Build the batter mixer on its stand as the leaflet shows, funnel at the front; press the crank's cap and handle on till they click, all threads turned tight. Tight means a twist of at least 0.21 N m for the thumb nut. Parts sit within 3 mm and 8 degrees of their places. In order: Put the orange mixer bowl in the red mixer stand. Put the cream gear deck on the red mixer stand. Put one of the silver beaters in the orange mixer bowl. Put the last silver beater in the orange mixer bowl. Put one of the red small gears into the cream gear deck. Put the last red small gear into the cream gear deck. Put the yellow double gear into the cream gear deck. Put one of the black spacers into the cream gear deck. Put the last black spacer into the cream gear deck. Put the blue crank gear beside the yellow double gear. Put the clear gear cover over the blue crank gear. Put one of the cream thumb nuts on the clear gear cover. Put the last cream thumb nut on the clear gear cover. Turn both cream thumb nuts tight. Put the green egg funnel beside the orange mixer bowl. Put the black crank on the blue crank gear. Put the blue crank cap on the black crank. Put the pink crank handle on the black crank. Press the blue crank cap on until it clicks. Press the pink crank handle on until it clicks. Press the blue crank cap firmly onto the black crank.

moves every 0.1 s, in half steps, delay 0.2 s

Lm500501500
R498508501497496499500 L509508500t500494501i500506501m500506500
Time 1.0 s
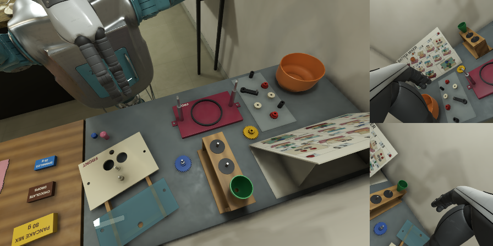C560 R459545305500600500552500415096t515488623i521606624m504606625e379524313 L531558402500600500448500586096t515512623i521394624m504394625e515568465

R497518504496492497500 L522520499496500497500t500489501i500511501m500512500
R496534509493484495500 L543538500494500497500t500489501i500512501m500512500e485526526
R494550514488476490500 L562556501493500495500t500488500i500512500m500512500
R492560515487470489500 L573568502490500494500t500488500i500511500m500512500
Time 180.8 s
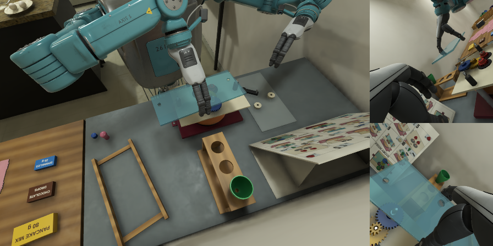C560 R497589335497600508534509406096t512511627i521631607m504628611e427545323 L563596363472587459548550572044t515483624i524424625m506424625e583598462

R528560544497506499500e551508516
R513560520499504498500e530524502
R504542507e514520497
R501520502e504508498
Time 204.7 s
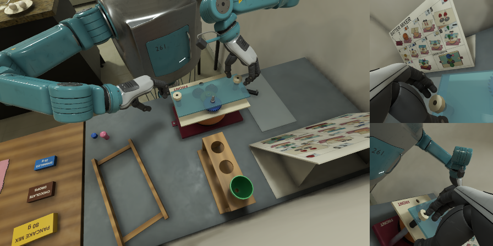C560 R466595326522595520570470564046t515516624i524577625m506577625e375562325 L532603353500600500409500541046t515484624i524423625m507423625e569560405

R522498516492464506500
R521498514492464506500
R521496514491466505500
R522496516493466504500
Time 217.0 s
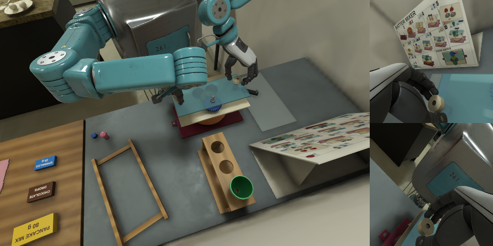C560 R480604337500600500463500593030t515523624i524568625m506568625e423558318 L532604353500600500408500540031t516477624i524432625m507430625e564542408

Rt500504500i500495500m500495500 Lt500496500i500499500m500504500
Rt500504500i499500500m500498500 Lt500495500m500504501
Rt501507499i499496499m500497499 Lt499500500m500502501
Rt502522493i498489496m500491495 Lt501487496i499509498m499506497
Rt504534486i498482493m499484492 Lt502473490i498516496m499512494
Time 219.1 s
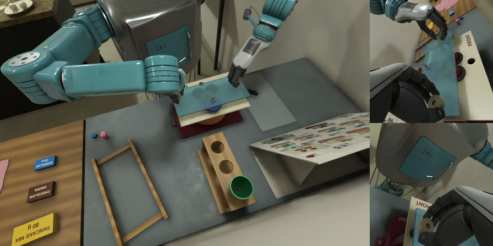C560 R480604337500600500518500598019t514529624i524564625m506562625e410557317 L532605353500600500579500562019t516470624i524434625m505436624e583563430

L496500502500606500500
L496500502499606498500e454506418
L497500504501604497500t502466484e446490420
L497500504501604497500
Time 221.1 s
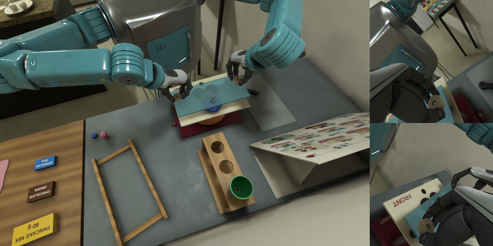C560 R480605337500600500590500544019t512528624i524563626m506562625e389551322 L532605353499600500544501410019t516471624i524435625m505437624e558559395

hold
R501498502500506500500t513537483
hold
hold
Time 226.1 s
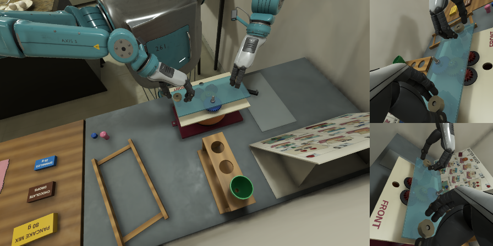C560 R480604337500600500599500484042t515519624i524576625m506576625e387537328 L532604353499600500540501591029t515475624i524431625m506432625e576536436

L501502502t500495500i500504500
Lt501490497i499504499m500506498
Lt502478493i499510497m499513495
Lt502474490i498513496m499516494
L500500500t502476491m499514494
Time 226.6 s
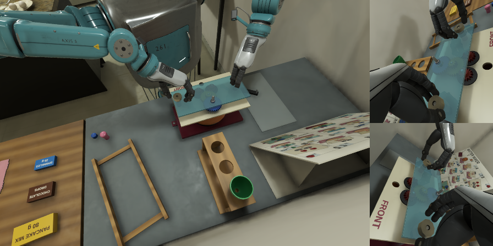C560 R480604337500600500599500484042t515519624i524576625m506576625e387537328 L532605353499600500540501591022t516471624i524434625m506434625e576536436

L500500500502524499500t503475491i498513496m500514495
L500500500501554497500
L500500500500572500500t502475491
L500500500500576500500
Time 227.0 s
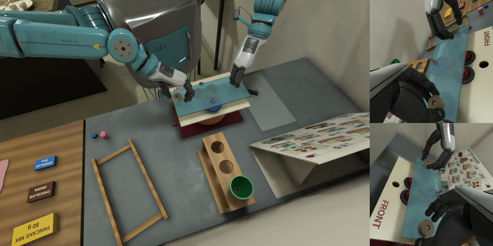C560 R480604337500600500599500484042t515519624i524576625m506576625e387537328 L532605353500600500562500579020t517470624i524435625m506435625e579542435

L498500501500554500500e506536477
hold
L499500503t501471488i497515495m499515493
L499500503500500500500t502468486i497516494m499517492
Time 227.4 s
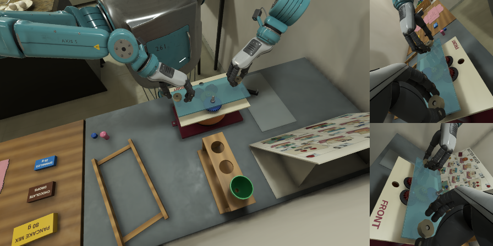C560 R480604337500600500599500484042t515519624i524576625m506576625e387537328 L532605353500600500582500557020t517470624i524435625m506435625e581550430

Lt502465483i497518493m499519491
L498500501500504500500t503465484
L500500500499536498500
L500500500501578497500e484530440
L498500501502606499500t501467485i498517494m501518492
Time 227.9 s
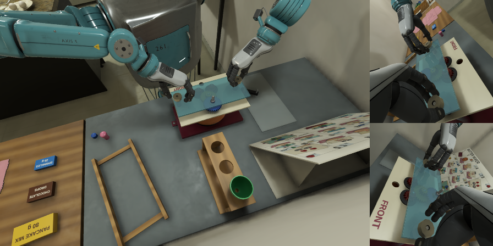C560 R480604337500600500599500484042t515519624i524576625m506576625e387537328 L532605353500600500585500553019t516469624i524435625m504436625e581552428

L498500501500610500500t500470487i498516495m501516493e458522412
L499500503500576500500i498515495
L497500504500534500500t499467485i497517494m501517492
Lt498465484i497518494
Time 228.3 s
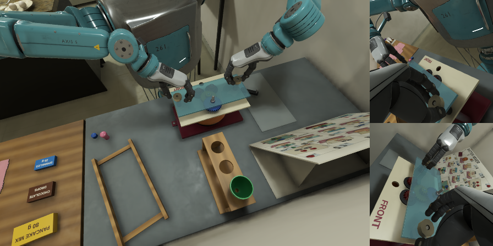C560 R480604337500600500599500484042t515519624i524576625m506576625e387536328 L532605353499600500599501485019t519470624i524435625m504437625e574557412

Lt497465484
L499500503501502497500i498517494
L500500504501532497500
L499500503499570498500e459500449
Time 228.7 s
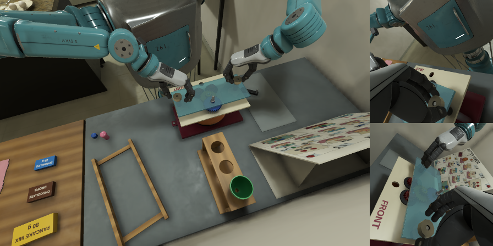C560 R480604337500600500599500484042t515519624i524576625m506576625e387537328 L532605353499600500597501477019t519470624i523436625m506436625e573557411

L498500501499562498500
L498500501499528498500t495465483i498515494
L501500502499508498500
hold
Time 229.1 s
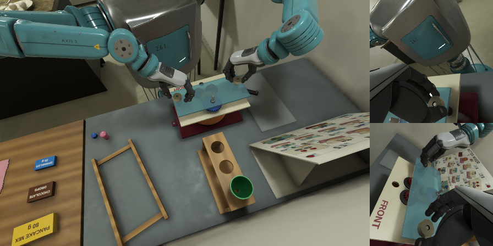C560 R480604337500600500599500484042t515519624i524576625m506576625e387536328 L532604353499600500584501446018t522470624i524437625m506438625e567558404

Lt492465484
Lt493470487i498513495m500513494
Lt496487496i499505498m500506498
Lt500501500i500499500m500499500
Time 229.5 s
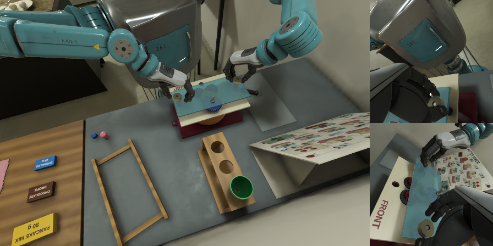C560 R480604337500600500599500484042t515519624i524576625m506576625e387536328 L532604353499600500583501444019t522471624i524437624m505437625e567558404

Li500499500
Lt500501500i500498500m500498500
Lt499501500i500498500m500498500
Lt499504500i500496501m500496500
Lt496511500i500490501m500489500
Lt495509500m501491500
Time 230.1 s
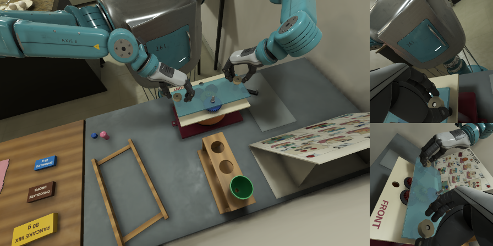C560 R480604337500600500599500484042t515519624i524576625m506576625e387537328 L532604353500600500583500444027t522475624i524432625m505433625e567558404

Lt495505500
hold
Lt498500500
hold
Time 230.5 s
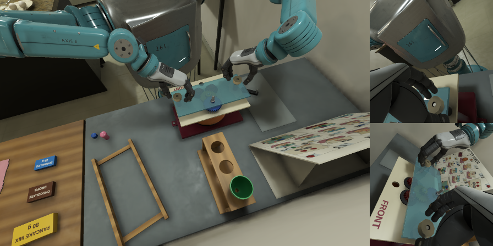C560 R480604337500600500599500484042t515519624i524576625m506576625e387537328 L532604353500600500583500444042t516482624i524425626m506425625e567558404

hold
R500500500498524501500t500498500i499502500m500502500e507502496 L500500500500460500500t499501500i500498500m500498500
R500500500498548501500t500492500i499507500m500507500 L500498500500428500500t499502500
R501500502500556500500t500487500i500512500m500512500 L502480504501444502500
R503496501500552500500t500488500i500511500m500512500 L503464501501474502500t500501500
R499480498500534500500m500507500 L512460498500480504500
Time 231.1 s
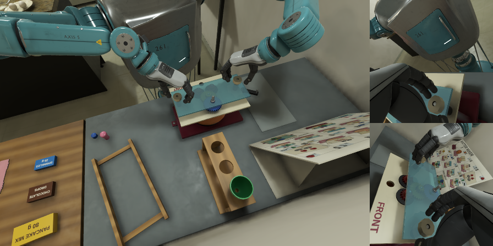C560 R480604337500600500591500458056t515512624i524583626m506582625e390535328 L532603354500600500597500475045t515483624i524423626m506423625e573557411

R503464494502516499500 L530466497501472506500
R519458467503516496500 L549478499500466509500e521494536
R532464433504524495500 L561490495500464509500
R544476411506528494500e528498494 L569500493500464509500
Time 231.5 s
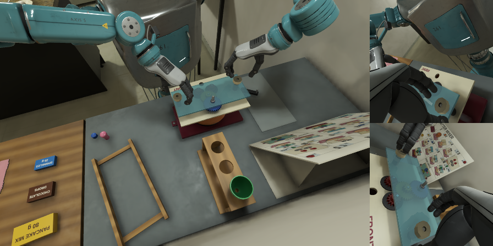C560 R482598335501600501581500441070t515504624i524589626m506589625e393531330 L537596353496600500600504494046t515484624i524423626m506423625e576555416

R549488404506528494500e542502489 L570502495498464510500
R549494404506526494500e547508486 L573502497498462510500
R548498402505526493500e547512486 L573504497498464508500
R547500400503526494500e553516485 L568504496498466508500
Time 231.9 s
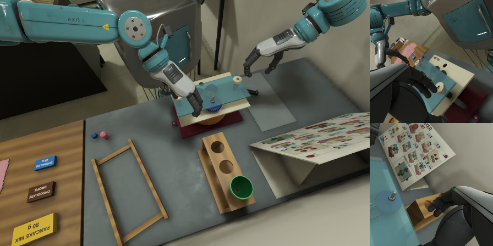C560 R490595318504600505569500428070t515504624i524589625m506589625e400532328 L550596352490599498598511517046t515484624i524423626m506423625e580557424

R548500402503524494500e556518486 L559504496497470506500
R549500404502524492500e561520488 L544502497498478505500
R548500402502526492500 L529502498499486503500
R550500401501526493500 L515502499500492500500
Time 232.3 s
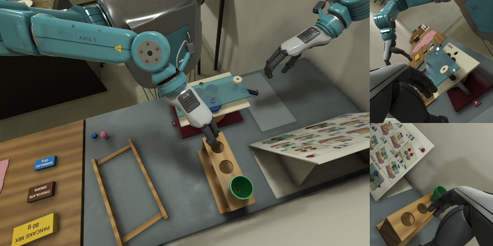C560 R501594297510599508555501417070t515504624i524589625m506589625e412536325 L563596351485599493590517540046t515484624i524423626m506423625e583559430

R549500404501526493500
R545500410501524493500 L500500500500500500500
R539500420501520493500
R530502441500516496500
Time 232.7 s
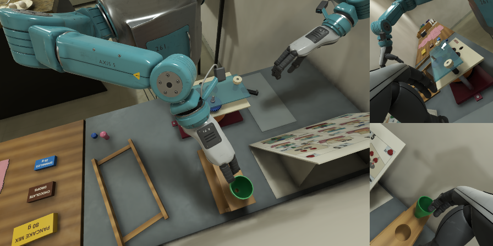C560 R511594277516598507538501408070t515504624i524589625m506589625e428543323 L566597351485599492588517544046t515484624i524423626m506423625e583559431

R519502463498510496500
R511500483
R503500494499502498500
R501500497
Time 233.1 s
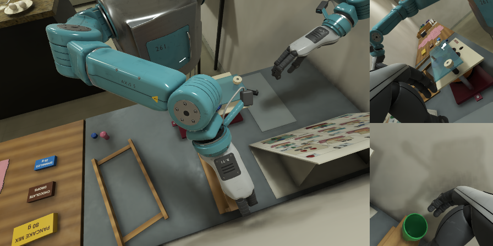C560 R517594266520598506529500404070t515504624i524589625m506589625e437549324 L566597351484598492588517544046t515484624i524423626m506423625e583559431

Re505494504
hold
hold
R504512500
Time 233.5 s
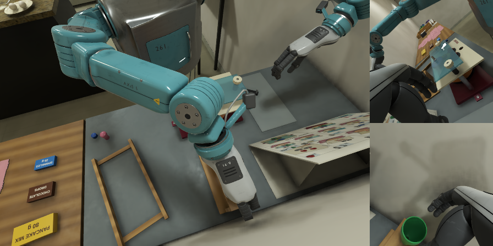C560 R517594265520598506529500404070t515504624i524589625m506589625e438548325 L566597351484598492588517544046t515484624i524423626m506423625e583559431

R512524501 L500500500
R516536501
R516540501
R509536500
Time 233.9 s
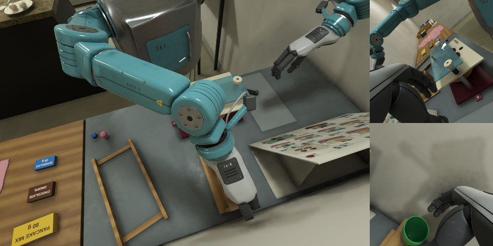C560 R519598266520598506529500404070t515504624i524589625m506589625e440551325 L566597351484598492588517544046t515484624i524423626m506423625e583559431

R504524498
R500514500
hold
hold
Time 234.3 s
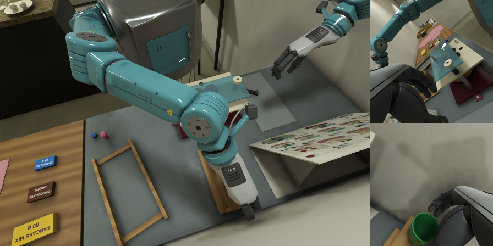C560 R520604265520598506529500404070t515504624i524589625m506589625e441554325 L566597351484598492588517544046t515484624i524423626m506423625e583559431

hold
Rt500507500i500495500m500495500
hold
Rt500506500m500495500
Rt500505500i500495500m500495500
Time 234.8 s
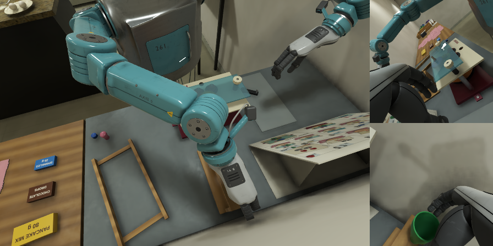C560 R520605266520598506529500404064t515508624i524586625m506587625e441554325 L566597351484598492588517544046t515484624i524423626m506423625e583559431

Rt500504500m500495500
Rt500504500i500495500m500495500
Rt500504500i500495500m500495500
Rt500504500i500495500m500495500
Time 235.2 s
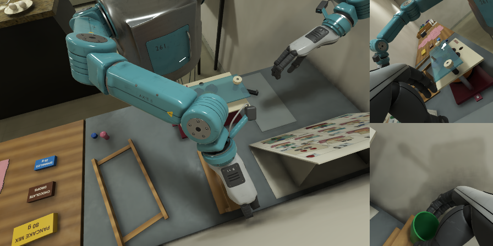C560 R520604266520598506529500404052t515514624i524581626m506581626e441554325 L566597351484598492588517544046t515484624i524423626m506423625e583559431

Rt500501500i500499500m500499500
Rt500506499i500498499m500498499
Rt501511499i500496500m500496499
Rt501514498i499494499m500494498
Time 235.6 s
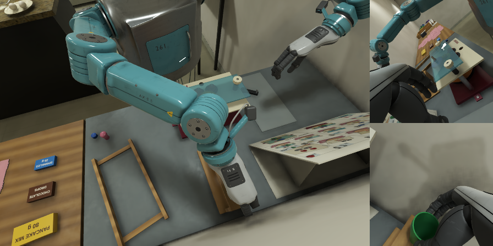C560 R520604265520598506529500404049t515514624i524579626m506578626e441554325 L566597351484598492588517544046t515484624i524423626m506423625e583559431

R500490500
R500470500t501513498i499492499m500493498
R498446505500496500500
R498428517498490501500t500513498
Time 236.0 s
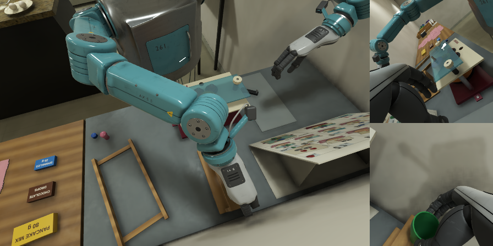C560 R520603265520598506529500404047t515516624i523578625m506577625e441553325 L566597351484598492588517544046t515484624i524423626m506423625e583559431

R492426540500484500500e469446505
R486436571500480500500e445436502
R481454592500478500500
R479466602500478500500
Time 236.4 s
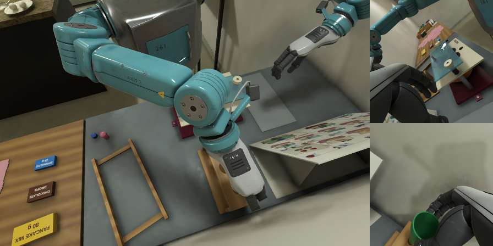C560 R519589272520598507537500407047t515516624i524578625m506577625e434543326 L566597351484598492588517544046t515484624i524423626m506423625e583559431

R479478606503478501500
R480484608503480501500e447464510
R478486609501480502500e453466514
R478486609501480502500e456470514
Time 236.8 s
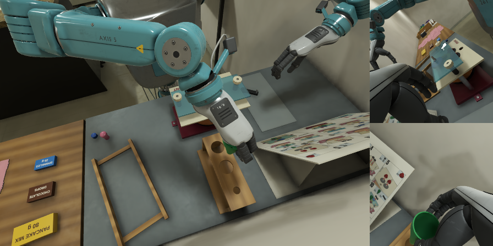C560 R515582293518598510551499414047t515516624i524578625m506577625e420534327 L566597351484598492588517544046t515484624i524423626m506423625e583559431

R478488609503480501500e464476512
R480488608502480499500e469476514
R480488608502480499500e474478516
R480486608503480501500e479478516
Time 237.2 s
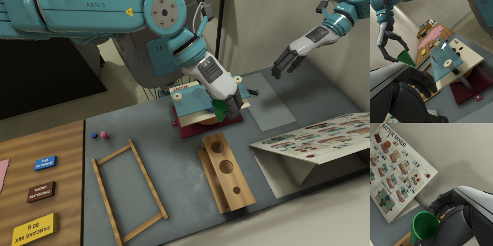C560 R510579316516598513563499422047t515516624i524578625m506577625e412528330 L566597351484598492588517544046t515484624i524423626m506423625e583559431

R480490608501480502500e483480516
R478496609501478502500e488480515
R479510606501476502500e493486513
R481528601502474499500e499492507
